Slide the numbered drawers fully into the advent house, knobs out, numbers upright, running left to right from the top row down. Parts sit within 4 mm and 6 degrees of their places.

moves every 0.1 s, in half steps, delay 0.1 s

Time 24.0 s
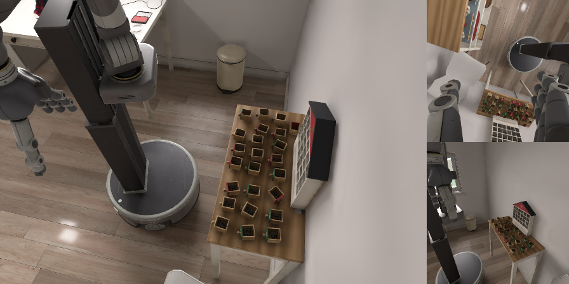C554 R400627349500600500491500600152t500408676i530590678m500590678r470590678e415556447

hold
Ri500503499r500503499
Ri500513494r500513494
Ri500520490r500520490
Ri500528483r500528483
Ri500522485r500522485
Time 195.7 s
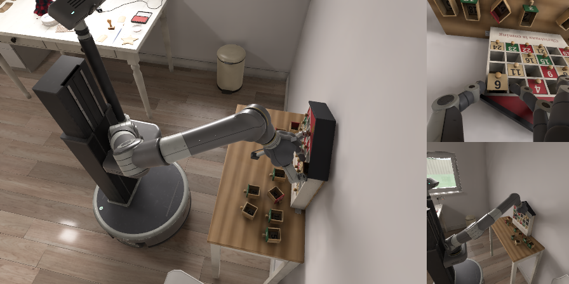C554 R569694367567574494512497599051t500462676i530621660m500536678r470620661e433683368

R465502502496486506500i500502498r500503498e479504484
R464504511496482506500i500504497
R475502524498486505500
R494502536i500502498
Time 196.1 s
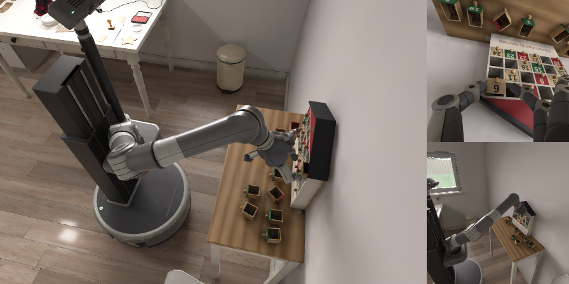C554 R563695369565576499502500600051t500462676i530622659m500536678r470625657e428684364

R509500542i500501499
R515498531500498500500
R525498510
R534498494500500500500
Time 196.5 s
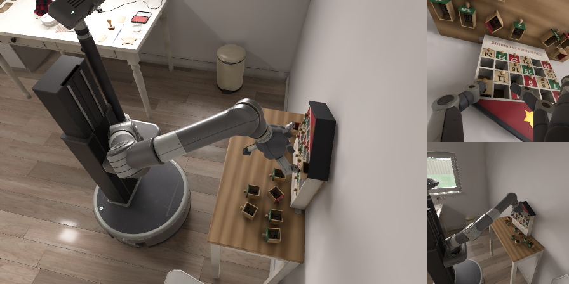C554 R563695376564576501499500600051t500462676i530625657m500536678r470625657e429682366

R535500492
R528502496
R515502499
hold
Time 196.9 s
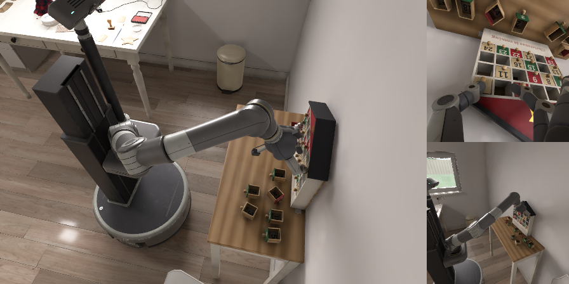C554 R570695375564577501499500600051t500462676i530625657m500536678r470625657e437683370

R504500499
hold
R500500500
R488502502e487504488
R470508504t500498501e469504479
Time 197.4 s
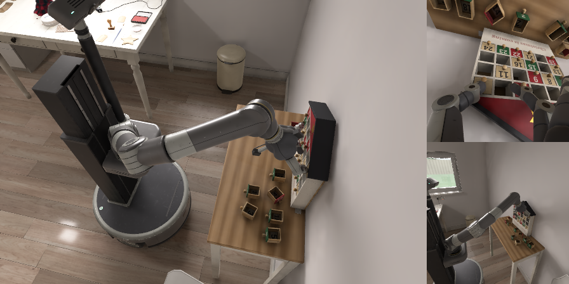C554 R570695375564577501499500600051t500462676i530625657m500536678r470625657e437683370

R454528502500500500500t500499500e448506468
R444550499502502499500e434512458
R439570496503504501500e427522452
R437580497503504501500
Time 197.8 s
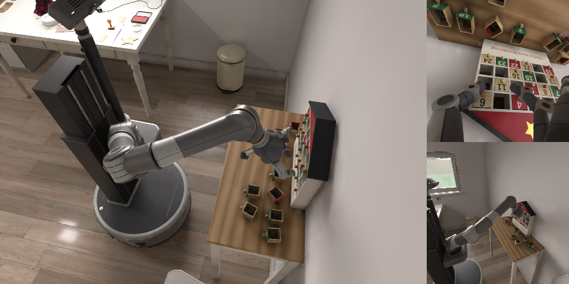C554 R560703375565576500501500600052t500461676i530625657m500536678r470625657e426685363

R438584499504504501500
R435584498504504501500
R435584498503504501500e433534467
R435584498503504501500e439536471
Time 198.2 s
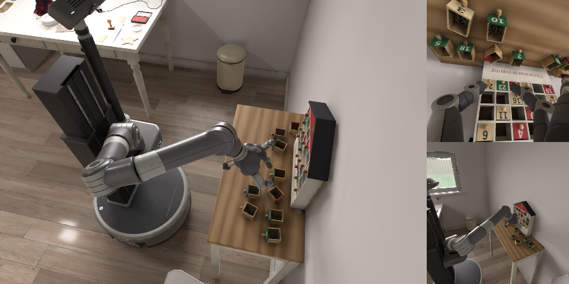C554 R545722375565576499504498600052t500461676i530625657m500536678r470625657e409691354

R439582496503504501500e439534477
R442576498503504501500e445532482
R456560501
R472538499
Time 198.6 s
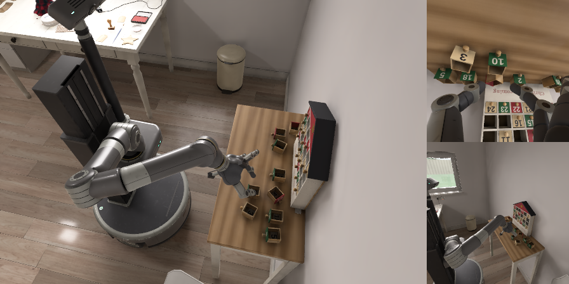C554 R532739374565576498508496600052t500461676i530625657m500536678r470625657e395699348

R487518500501500502500
hold
R500500500501500502500
hold
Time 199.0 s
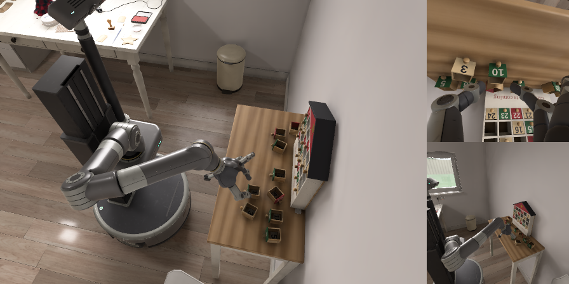C554 R530743374565576498508496600052t500461676i530625657m500536678r470625657e391701347

R502502499
R503514501
R505528502
R505534502
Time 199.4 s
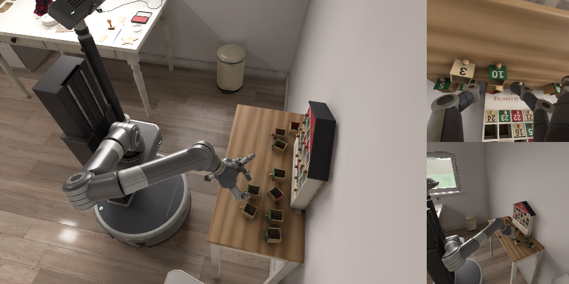C554 R530745374564577498508496600052t500461676i530625657m500536678r470625657e392701347

R503532501t500504500m500495500
R498520501t500505500m500494500
R498508501t500505500
R500502500t500505500m500494500
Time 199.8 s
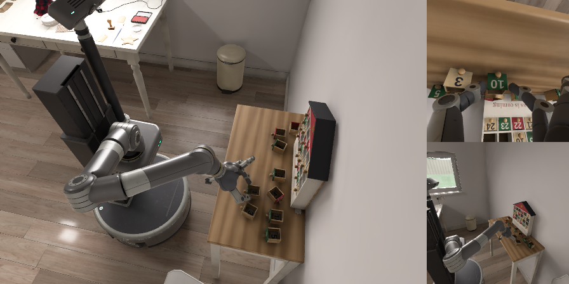C554 R531751375564576498508496600044t500464676i530625657m500532678r470625657e392703346

Rt500501500m500494500
Rt500502499i500498501m500495498r500499501
Rt500503499i500493506m500494498r500496504
Rt500505499i500493506m500494498r500494505
Ri500493505r500493505
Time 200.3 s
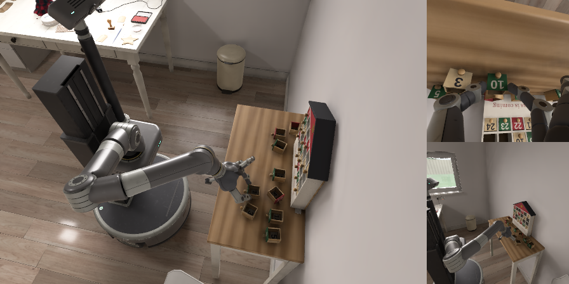C554 R531751375564576498508496600041t500465676i530622659m500530678r470624658e392703346

R500498500i500492506r500494504
R500486500i500492506r500493505e502500499
R501470502r500493505e501494502
R503450503i500495503e503484508
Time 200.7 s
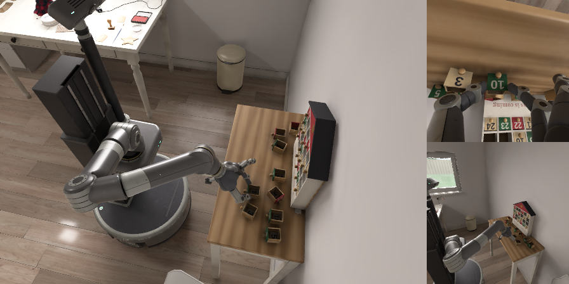C554 R531750375564576498508496600040t500466676i530613666m500530678r470615664e392703346

R508436506r500495503
R524436515500498500500
R541440526499496498500
R553440534499494498500
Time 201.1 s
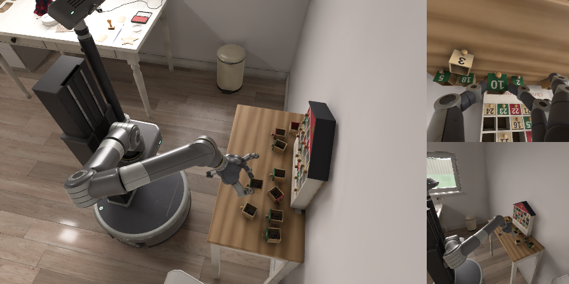C554 R533737376565576499507496600040t500466676i530608669m500530678r470608669e395698348

R558436537499494498500e564476519
R560436536499494498500e568478523
R560436538499494498500e564476526
R558434539499494496500
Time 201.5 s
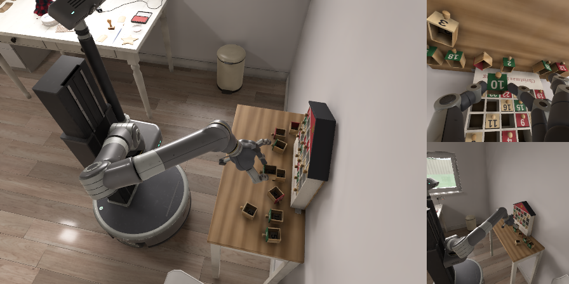C554 R546723384565576502503496600040t500466676i530608669m500530678r470608669e409692353

R558436537499494496500
R556442531499494496500
R552452526
R541470515499498498500
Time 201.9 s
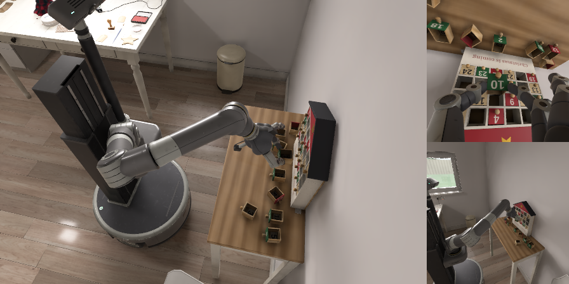C554 R559709392566575504498497600040t500466676i530608669m500530678r470608669e423686361

R531486504499498498500
R516496498
hold
hold
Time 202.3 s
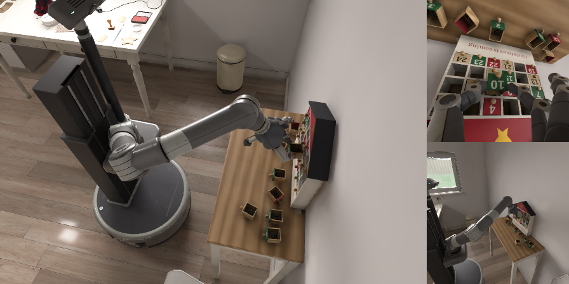C554 R566705394566575505496497600040t500466676i530608669m500530678r470608669e430685365

hold
R504500499
R507500495503500501500
R512502492
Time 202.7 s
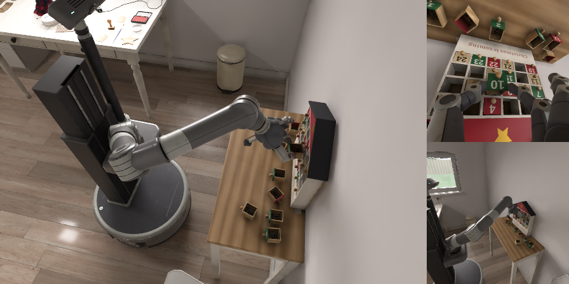C554 R566705394567574505496497600040t500466676i530608669m500530678r470608669e430685365

R517500488e518508502
R520500495498508501500e523502511
R525502504500516500500e525492521
R529500504500516500500
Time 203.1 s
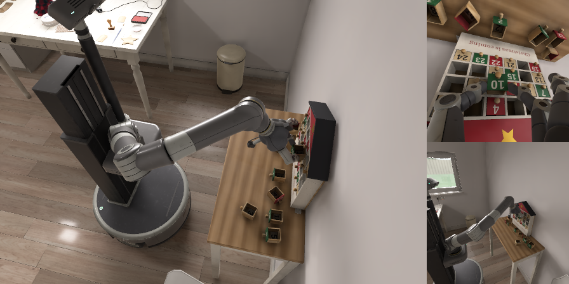C554 R569705392566575504499496600040t500466676i530608669m500530678r470608669e434686366

R528500501500514500500
R517500500
hold
hold
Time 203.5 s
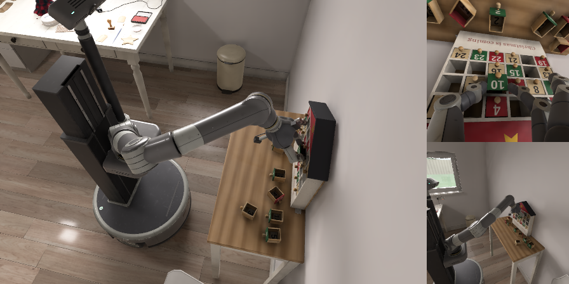C554 R575706393566575498508496600040t500466676i530608669m500530678r470608669e439684370

R501500502
Rt500503499m500496499
Rt500501500m500498500
Rt500499500m500501500
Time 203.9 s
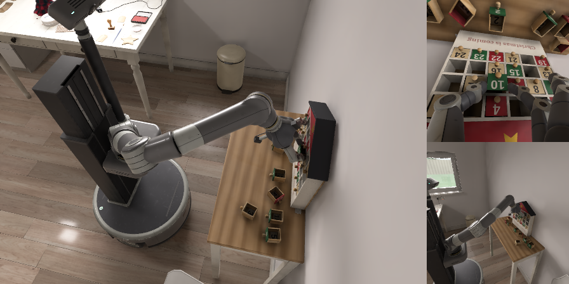C554 R575705393566575498508496600040t500466676i530608669m500530678r470608669e439684371

Rt500498500m500502500
Rt500496500m500503500
Rt500496500m500504500
Rt500496500
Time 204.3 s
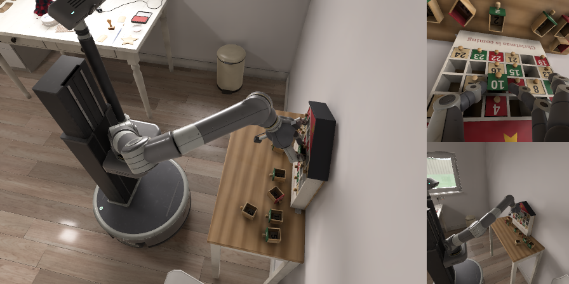C554 R575705393566575498508496600044t500465676i530608669m500532678r470608669e439684371

Rt500496500
R497502499
R489502498498496501500
R478502499496492501500t500501500i500505497m500501500r500505497
